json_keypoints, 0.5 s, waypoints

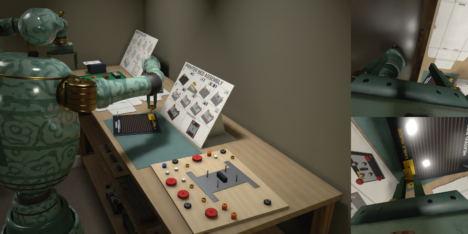R 631 -137 67, 0 0 -100, -67 74 0, 19. L 463 286 239, 0 0 -100, 78 -62 0, 110. Base. Camera -659 -1074 720, 78 48 -41, 53 -85 1
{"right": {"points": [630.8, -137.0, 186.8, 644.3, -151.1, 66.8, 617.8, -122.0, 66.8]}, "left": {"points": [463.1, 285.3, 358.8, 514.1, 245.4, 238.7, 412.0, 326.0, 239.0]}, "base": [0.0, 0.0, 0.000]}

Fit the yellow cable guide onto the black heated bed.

{"right": {"points": [629.9, -134.2, 183.3, 636.8, -141.1, 63.2, 623.3, -126.3, 63.3]}, "left": {"points": [463.0, 285.4, 358.9, 513.9, 245.5, 238.7, 411.9, 326.1, 239.0]}, "base": [-0.1, -0.2, 0.000]}
